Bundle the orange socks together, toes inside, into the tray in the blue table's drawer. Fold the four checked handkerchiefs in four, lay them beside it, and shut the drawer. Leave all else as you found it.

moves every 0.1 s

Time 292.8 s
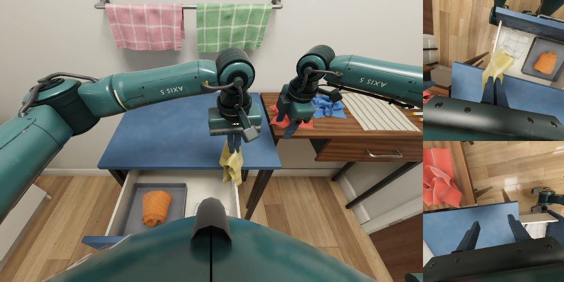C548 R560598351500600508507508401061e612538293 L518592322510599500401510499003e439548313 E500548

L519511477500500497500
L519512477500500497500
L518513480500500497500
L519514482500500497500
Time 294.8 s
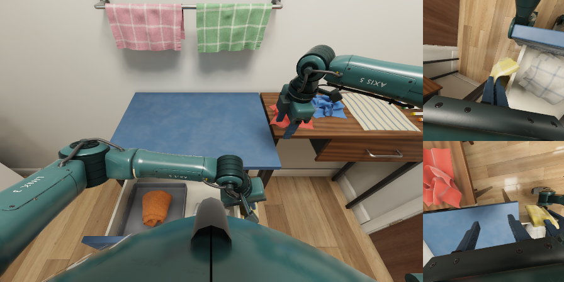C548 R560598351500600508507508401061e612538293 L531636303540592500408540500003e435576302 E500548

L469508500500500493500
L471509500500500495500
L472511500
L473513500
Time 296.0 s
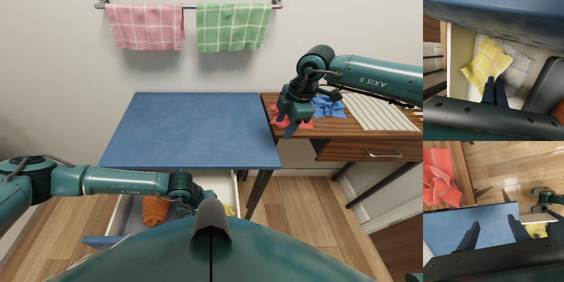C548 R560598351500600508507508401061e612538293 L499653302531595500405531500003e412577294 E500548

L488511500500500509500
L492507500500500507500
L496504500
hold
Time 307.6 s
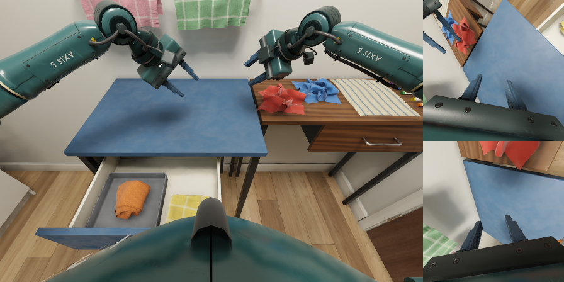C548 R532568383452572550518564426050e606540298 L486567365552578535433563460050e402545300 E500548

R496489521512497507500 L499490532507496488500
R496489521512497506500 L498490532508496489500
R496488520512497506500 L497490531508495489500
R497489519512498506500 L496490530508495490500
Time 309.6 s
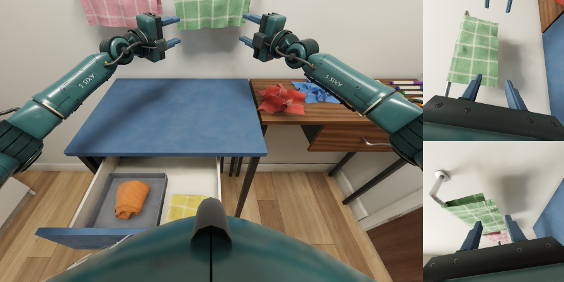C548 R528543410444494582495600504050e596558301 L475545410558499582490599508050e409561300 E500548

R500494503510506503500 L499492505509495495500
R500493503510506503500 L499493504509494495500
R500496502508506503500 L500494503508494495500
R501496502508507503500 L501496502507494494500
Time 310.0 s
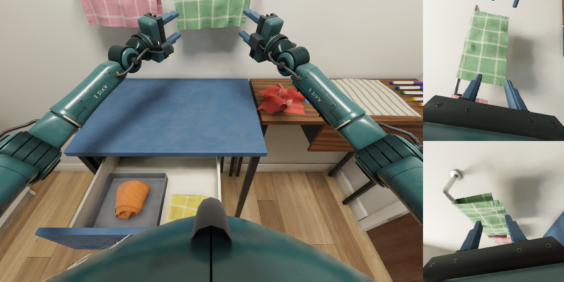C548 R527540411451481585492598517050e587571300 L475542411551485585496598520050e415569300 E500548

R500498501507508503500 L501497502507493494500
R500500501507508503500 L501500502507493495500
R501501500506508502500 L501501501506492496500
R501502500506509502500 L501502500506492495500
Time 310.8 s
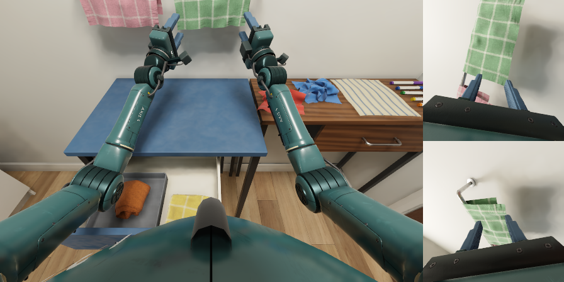C548 R528542411473465590493594534050e560589294 L477543411528466589503594535050e443588294 E500548

R501509497502510502500 L501510497503491496500
R501510497502510502500 L500512496502490496500
R501511496501510502500 L501513495501490497500
R501512495500511501500 L501513495500489497500
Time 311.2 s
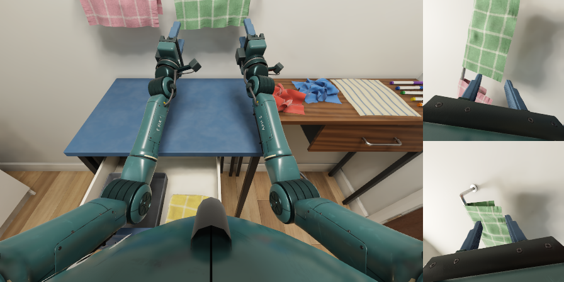C548 R528546410487462592496592538050e545592289 L477547409514462591503592538050e458592289 E500548

R501513494499511501500 L500514494500489497500
R501514493499510501500 L500516493499490498500e528501487
R501509495499507500500 L499511496499493499500e515501492
R500503499
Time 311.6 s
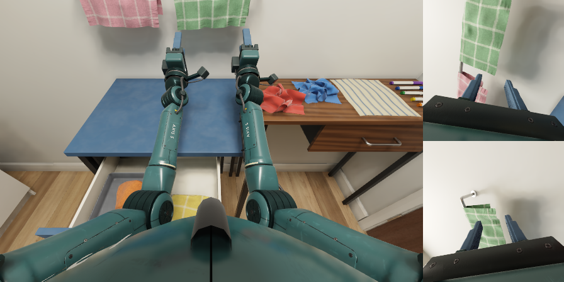C548 R528551407500463593500593537050e532592284 L477553407500462593500593538050e470593284 E500548

L500500500
hold
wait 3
R499499500
hold
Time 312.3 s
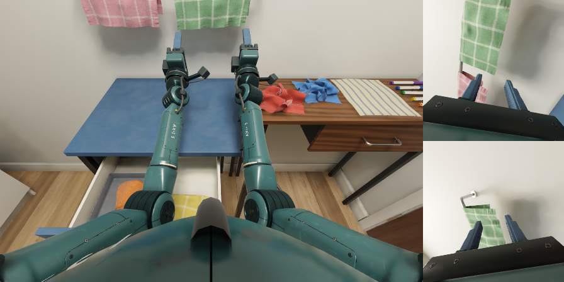C548 R528551407500463593500593537050e532592284 L477553407500462593500593538050e470593284 E500548

hold
hold
R500499501501500501500 L500498502
R500497503502500501500 L500497504501500500500
R499494507503500500500 L500495507502500500500
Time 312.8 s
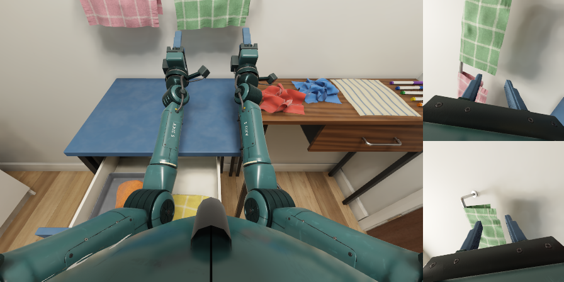C548 R528550408500462592500592538050e532591285 L477552408500462592500592538050e470592285 E500548

R499492509503500500500 L500494509503500500500
R499490512503500500500e512492514 L500492512503500500500e482492516
R498491514503499500500 L499491514503500500500
R498491515503499500500 L499492516503500500500
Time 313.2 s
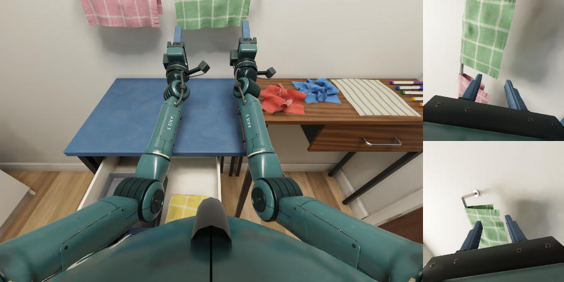C548 R528546413500458591500591542050e537588291 L476549413500458591500591542050e463589291 E500548

R498491515503500500500 L500492516503500500500
R498491516502500500500e514483518 L500492516
R499492516502500500500e516482518 L500492515502500500500
R501492512e511485514 L500492512
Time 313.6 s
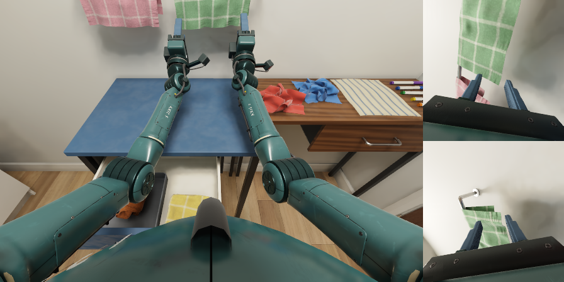C548 R527543419500454589499589546050e543581298 L476546419500455589500589545050e458581298 E500548

R500492508e505488509 L499492509
R500492505e502492505 L500492506
R500494503e501495504 L501494504
R499498502e501498502 L500498502
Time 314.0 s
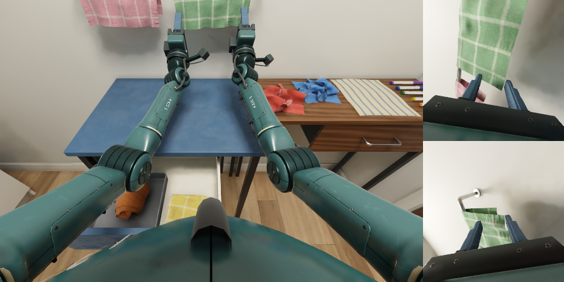C548 R527540422500454589500589546050e544577301 L476543422500454589500589546050e458577301 E500548

hold
hold
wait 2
R500499500500500500486 L500499501500501500486
R500499501 L500498501
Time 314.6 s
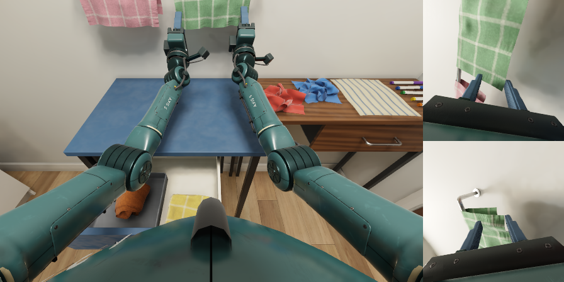C548 R527539422500454589500589546048e544577301 L476542422500454589500589546045e458577302 E500548

R500498503 L500497502
R501497504499500500500e505495504 L500497502
R501496504e505494504 L500496503
R501497504e502495503 L500497503499500501500
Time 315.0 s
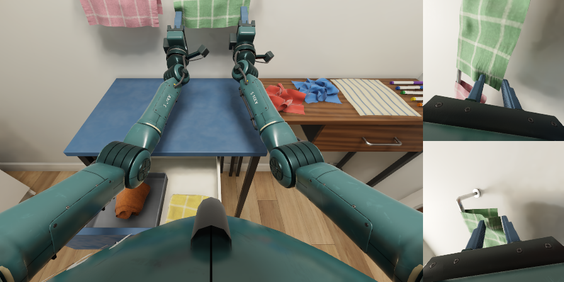C548 R527538423500455589500589545036e546575303 L476541423500454589500589546036e457575302 E500548

R500498503e500496502 L500497502
R500498502 L500498501
R500499501500500499500
hold
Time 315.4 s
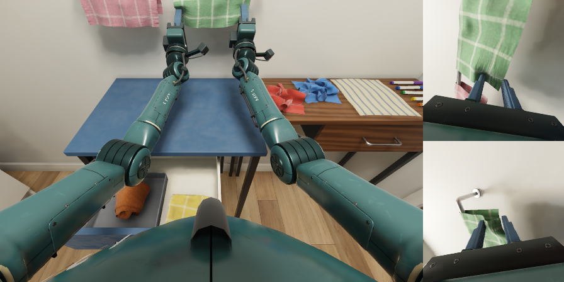C548 R528537424500455589500589545036e546574303 L476540424501455589500589545036e458575303 E500548

hold
hold
hold
hold
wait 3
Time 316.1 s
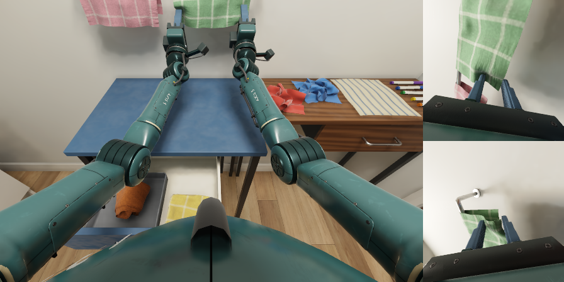C548 R528537424500455589500589545036e546574303 L476540424501455589500589545036e458575303 E500548

R500502499500500500520 L500502501500500499520
R500504499 L500504501
R499506499 L500505500
R499506498 L500506500501499500500
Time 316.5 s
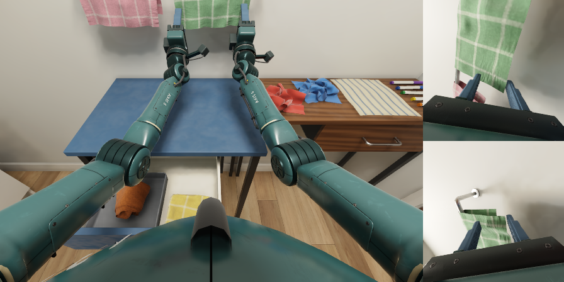C548 R527539424500455589500589545056e546574303 L476542424500455589500589545056e457575303 E500548

R500505498500500501500 L500505500
R500503500 L500503500
R500500501 L500500501
R500497502 L500498503
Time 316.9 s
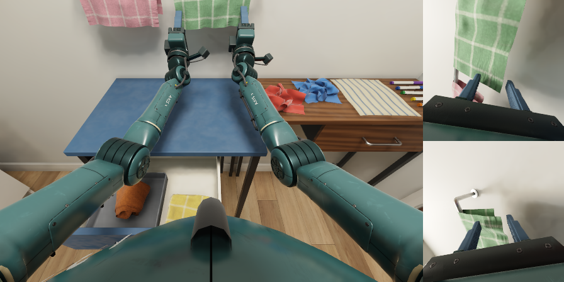C548 R527540424500455589500589545056e546575303 L476543424500454589500589546056e457574303 E500548

R500496503 L500495504
R500495503 L500495505
R500496503 L500495504
R500496503 L500496503
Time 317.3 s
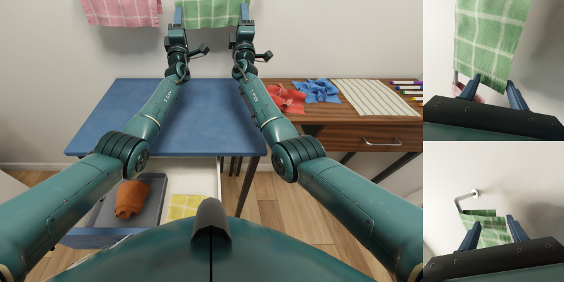C548 R527538425500455589500589545056e546573304 L476541426500454589500589546056e457571305 E500548

hold
hold
hold
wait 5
R500499501
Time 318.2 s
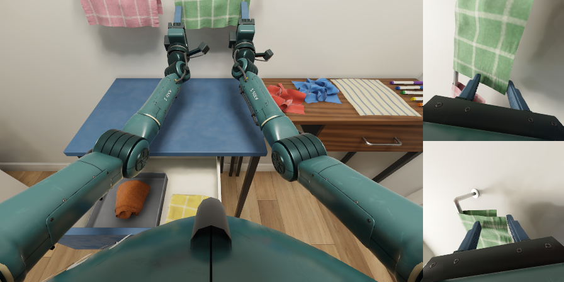C548 R527538425500455589500589545056e546572304 L476540426500454589500589546056e457570305 E500548

R500498503 L500499501
R500496506 L500499502
R500496507500500499500 L500498502
R500496506 L500499502
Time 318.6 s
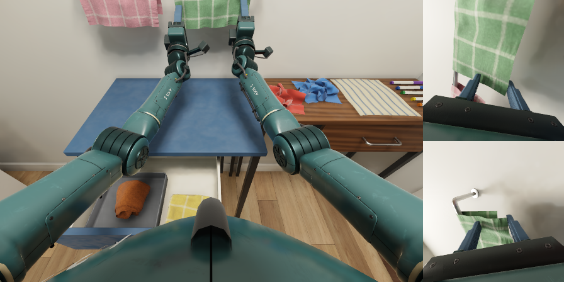C548 R527537428500455589500589545056e546568306 L476540427500454589500589546056e457569306 E500548

R501497505 L500499502499500500500
hold
hold
R500501500
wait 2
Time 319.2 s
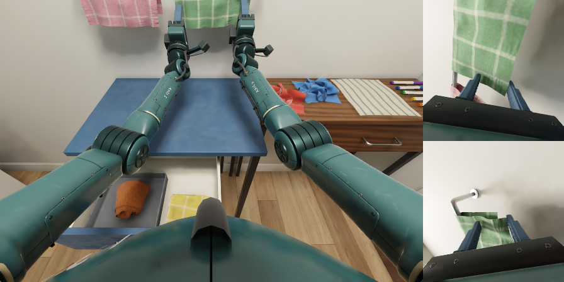C548 R528536429500455589500589545056e547566307 L476540427500455589500589545056e457568306 E500548

hold
R499500500500500500490 L500500500500500500490
R499501500500500500490 L500501500500500500490
R499502500500500500490 L500501501501500500490
R500502501500500500490 L500502501501500500490
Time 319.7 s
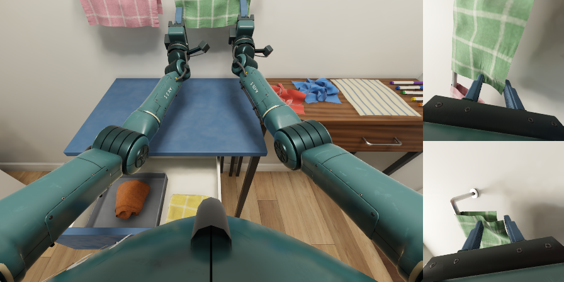C548 R527536429500455589500589545045e547566307 L476540428500455589500589545043e457568306 E500548

R500502501501500500490 L499502501500500500490
R500501500501500500490 L500502500500500500490
R500501500
L500500500
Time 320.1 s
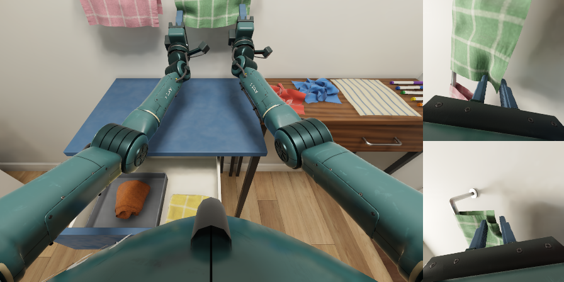C548 R527537429500454589500589546027e547565307 L476540428500454589500589546026e457567306 E500548

hold
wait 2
R500500500500500500490 L500500500500500500490
R500500500500500500490 L500500500500500500490
R500500500500500500490 L500500500500500500490
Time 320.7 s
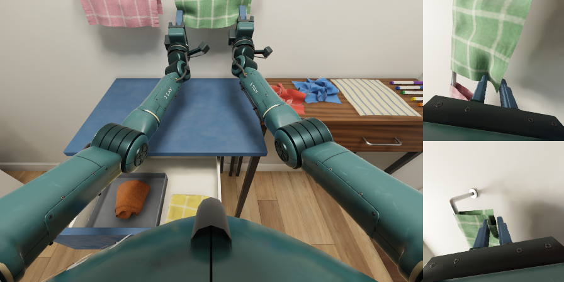C548 R527537429500454589500589546016e547565307 L476540428500454589500589546026e457567306 E500548

R500500500500500500491
R500500500500500500492
R500500500500500500495 L500500500500500500490
R500500500500500500495 L500500500500500500492
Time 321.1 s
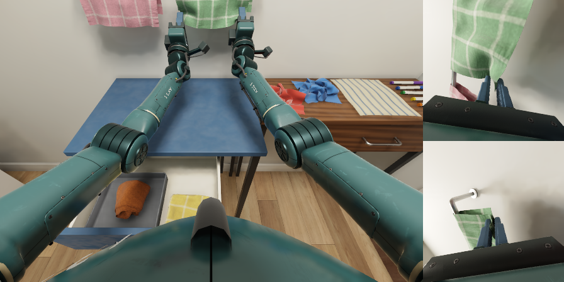C548 R527537429500454589500589546008e547565307 L476540428500454589500589546010e457567306 E500548

L500500500500500500486
hold
hold
hold
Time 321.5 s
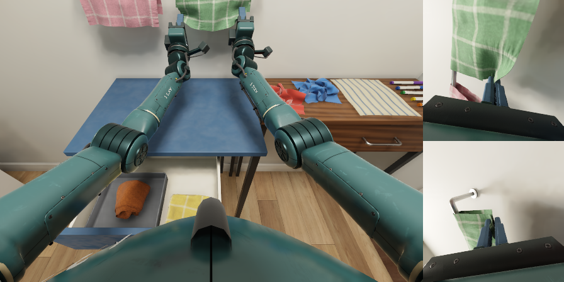C548 R527537429500454589500589546008e547565307 L476540428500454589500589546002e457567306 E500548

hold
hold
hold
hold
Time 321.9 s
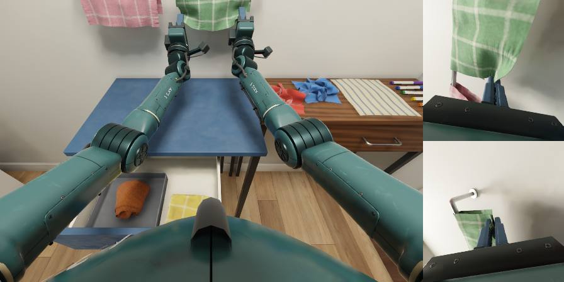C548 R527537429500454589500589546008e547565307 L476540428500454589500589546002e457567306 E500548

hold
hold
hold
hold
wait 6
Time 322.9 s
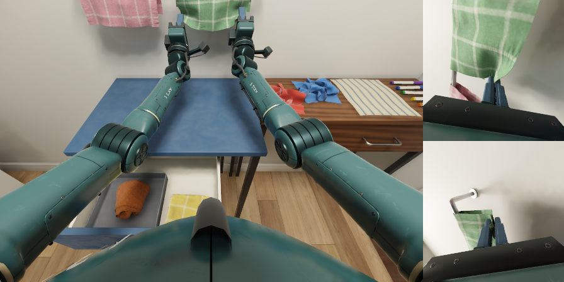C548 R527537429500454589500589546008e547565307 L476540428500454589500589546002e457567306 E500548

Le494499501
hold
Le489496502
L501499500
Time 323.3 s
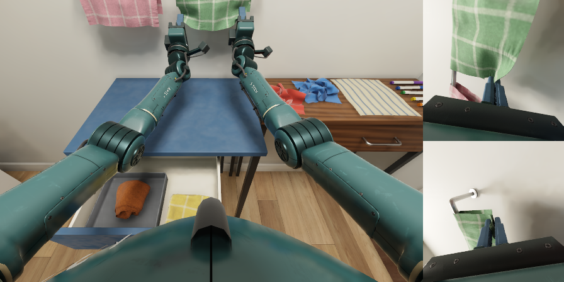C548 R527537429500454589500589546008e547565307 L476540428500454589500589546002e455567307 E500548

Le490494503
Le489494502
hold
Le492494503
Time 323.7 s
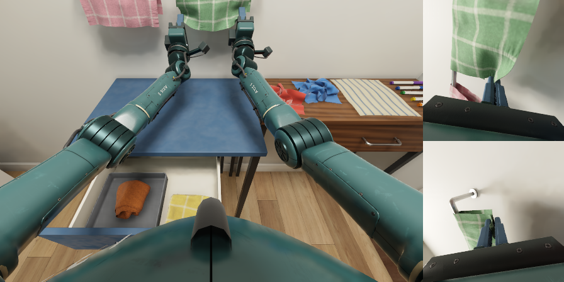C548 R527537429500454589500589546008e547565307 L476541428500454589500589546002e451565308 E500548

hold
Re506498501
hold
Re510496503
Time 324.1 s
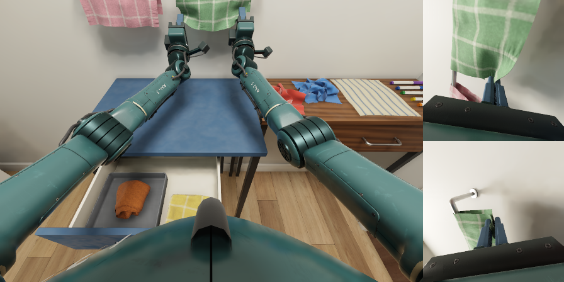C548 R527537429500454589500589546008e548565308 L476541428500454589500589546002e449563309 E500548

R499500500e510496503
Re510495503
R499500500e507494503
Re507493503
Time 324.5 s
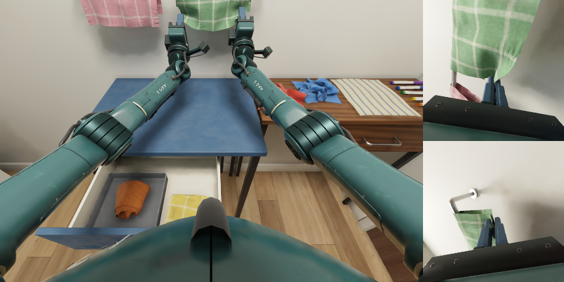C548 R527537429500454589500589546008e552562309 L476541428500454589500589546002e450563309 E500548

R500501499499500500500 L500501499
R500503496498500500500e511507498 L500501496498501500500
R500504492496500501500 L500502492496501500500
R500505486494500500500 L499502486494500500500
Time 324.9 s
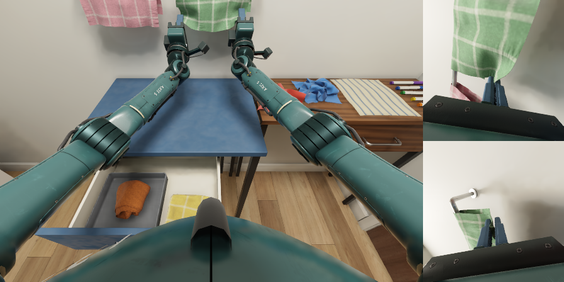C548 R527538427500457590500590543008e556565308 L476541426500457590501590543002e447567307 E500548

R502504481492500500500 L499502481493499500500
R503504476490500500500e509534483 L497500477491500500500e491531483
R503502474489500500500 L497498474490500501500
R501501472488500500500 L498497473489500501500
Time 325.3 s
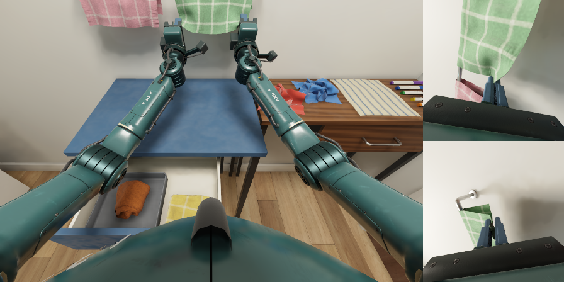C548 R528540418500469595499595531008e560579302 L475542417500469595501595531002e443580301 E500548

R500500472487500500500 L500498473487500500500
R499500472486500499500 L501498473486500500500
R499501474486499499500 L501498475486501501500
R499501477487499500500 L500498478487501501500
